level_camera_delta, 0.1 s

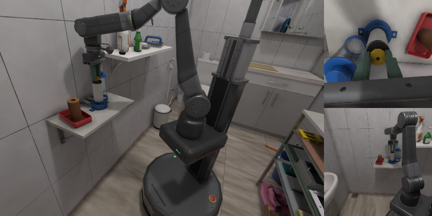R -302 276 747, -1 100 0, -23 0 -97, 25. Base. Camera 443, 5 49 87, 99 -11 0

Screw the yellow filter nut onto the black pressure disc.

R502501498500557499490 B500500500
